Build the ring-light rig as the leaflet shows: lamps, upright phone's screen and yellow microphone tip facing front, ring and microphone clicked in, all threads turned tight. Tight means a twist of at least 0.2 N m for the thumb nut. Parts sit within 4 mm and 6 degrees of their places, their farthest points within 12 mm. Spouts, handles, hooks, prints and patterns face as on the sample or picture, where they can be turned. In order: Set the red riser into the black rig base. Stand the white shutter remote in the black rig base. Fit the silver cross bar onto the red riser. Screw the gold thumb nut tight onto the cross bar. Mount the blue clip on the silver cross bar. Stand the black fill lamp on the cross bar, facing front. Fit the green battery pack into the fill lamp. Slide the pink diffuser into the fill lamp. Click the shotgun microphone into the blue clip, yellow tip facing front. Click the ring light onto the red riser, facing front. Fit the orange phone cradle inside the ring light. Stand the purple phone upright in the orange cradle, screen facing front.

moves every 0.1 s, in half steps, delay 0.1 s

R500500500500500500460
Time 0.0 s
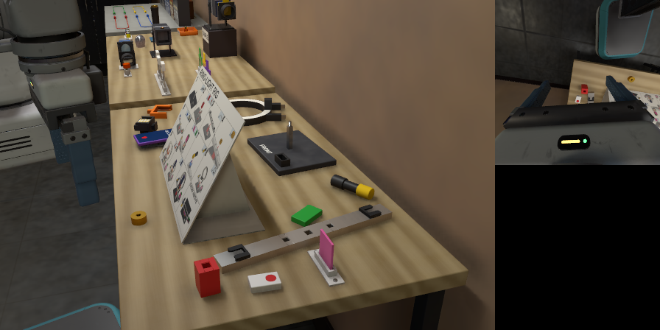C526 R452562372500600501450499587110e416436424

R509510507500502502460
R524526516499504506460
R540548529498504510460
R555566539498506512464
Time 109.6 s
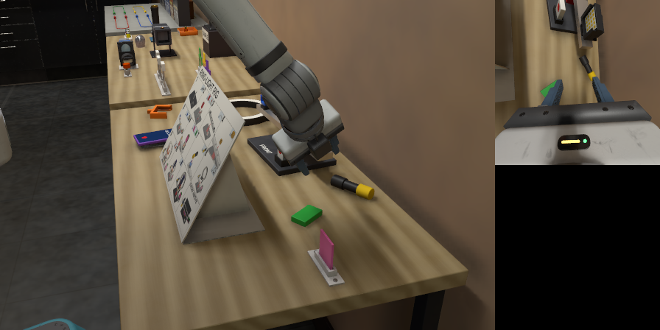C526 R534598451531575559585451518058e454486429

R494518471520532513500
R492518472522532514500
R490516474522532514500
R490516476520532515500
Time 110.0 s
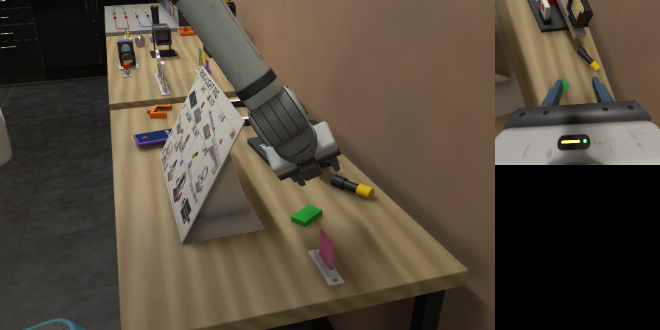C526 R533601445538569562591459491058e454489423

R487516478520532515500
R487516480522532516500
R483516481524530514500
R482518483524530514500
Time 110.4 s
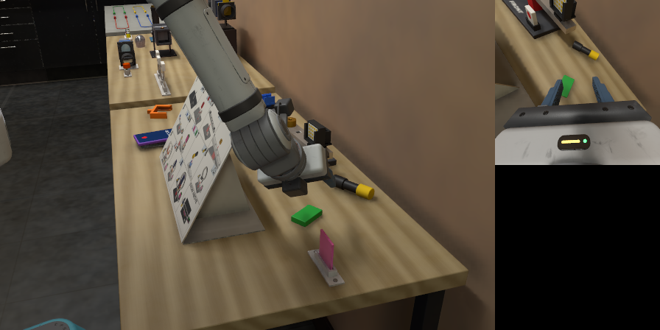C526 R530605441544564563589472465058e454491419

R480520487524530514500
R481522493524530514500
R478526499526528512500
R477530502527526510500
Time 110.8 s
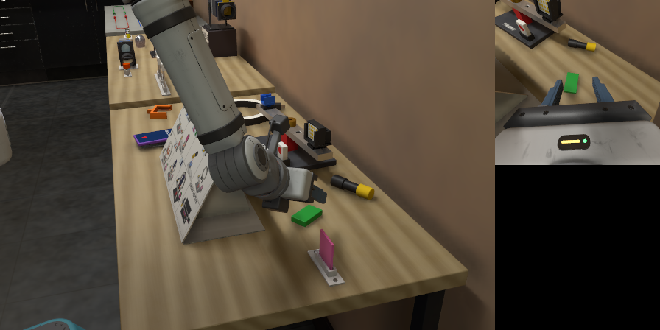C526 R526609439552557563582489443058e454494416

R480530509523522506500
R486526512520516503500
R491516509512508500500
hold
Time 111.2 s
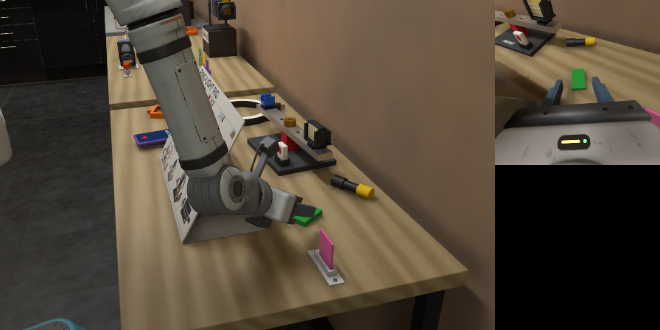C526 R523615441558550564574500433058e455500415

R500498500500500500500
hold
hold
R507516505
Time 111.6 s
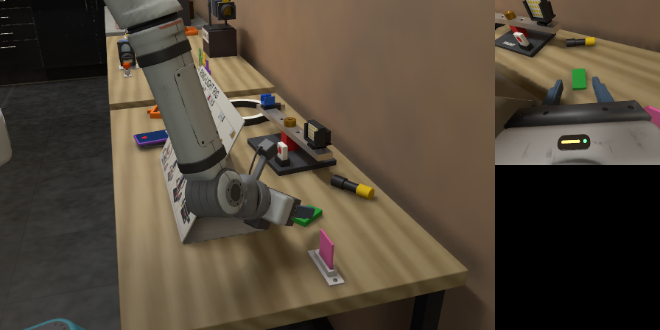C526 R523614441558550564574500433058e455499415

R515530510
R514536512
R511528510
R503516505
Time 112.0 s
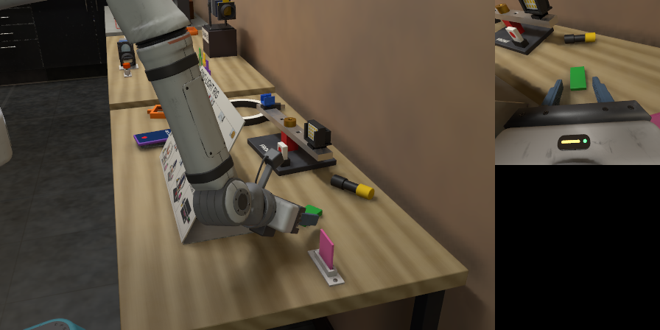C526 R526621443558550565574500433058e457506416

hold
R500500500
hold
R500500500500500500460
R500500500500500500460
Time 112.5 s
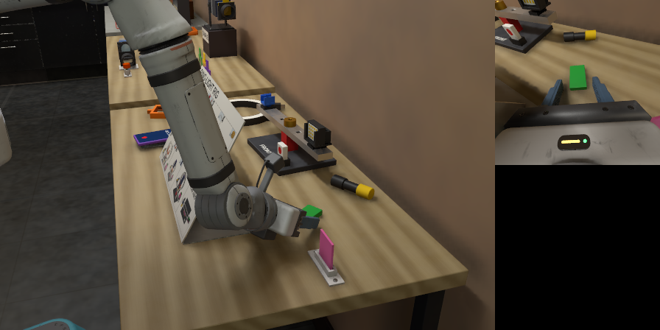C526 R526622443558550564574500433056e457507416

R500498500500500500460
R500498500500500500460
R500500500500500500462
hold
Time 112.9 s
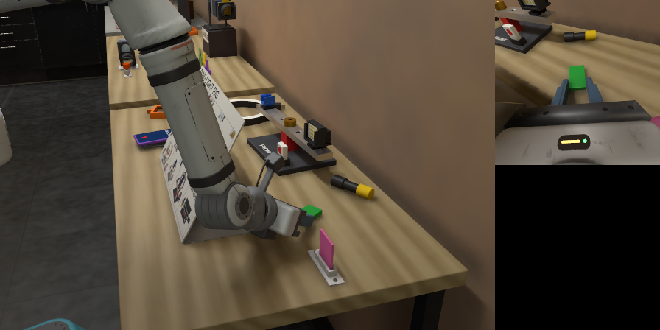C526 R526621443558550564574500433033e457507416

hold
hold
R500480500
R502460500498498500500
R508446499490492496500
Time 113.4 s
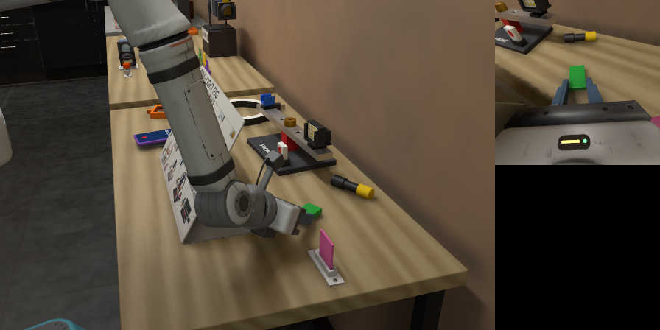C526 R526618443558550564574500433032e457503417

R512448500483486493500
R518456501477480490500
R520464503476476488500
R521470505474472486500
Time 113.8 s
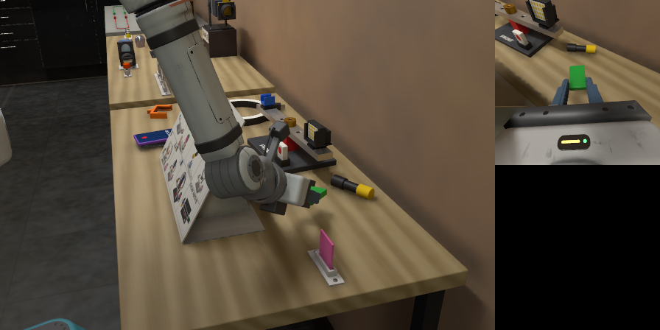C526 R529609444553556564582486445032e455495419

R523472508474472486500
R521474507476470484500
R519476511478470484500
R516476513478470482500
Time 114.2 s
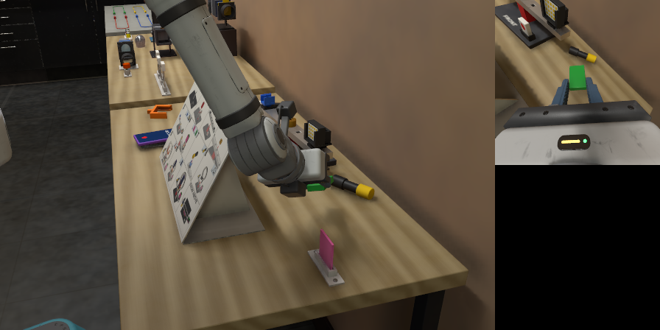C526 R533603445546562564589469467032e455491422

R514476516478470482500
R510476516478468484500
R509476518480468485500
R507476519480468485500
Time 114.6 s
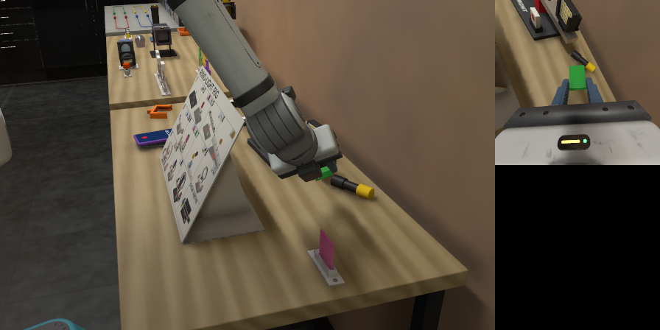C526 R536599449539567564589455493032e455489425

R505474519480468485500
R501472516478468486500
R499472518478470486500
R497472520478470486500
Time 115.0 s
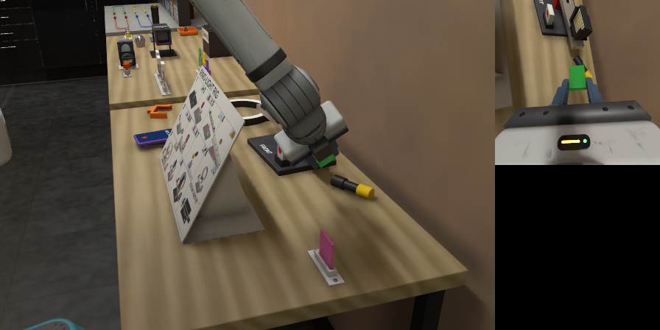C526 R537593452532573561582447520032e454485429

R495470519478468484500
R495470519478468486500
R495468521478470486500
R494470523478470486500
